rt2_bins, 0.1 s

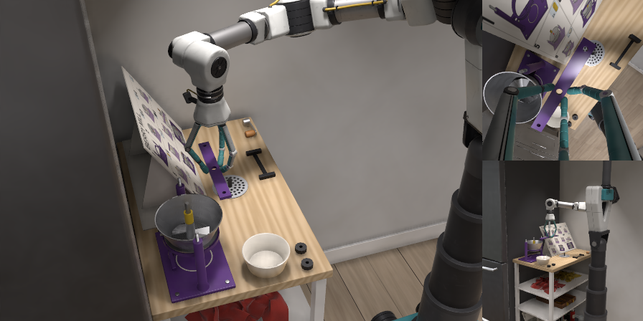R 588 -259 194, 0 0 -100, -100 4 0, 24, tips 0 -25 199, 10 10 197, -11 10 197. Base. Camera 857 849 1109, -23 -75 -62, -95 32 -4

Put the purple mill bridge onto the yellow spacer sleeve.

0 141 141 133 128 128 128 241 128 128 128 128 128 128 128 128 128 128 128 128
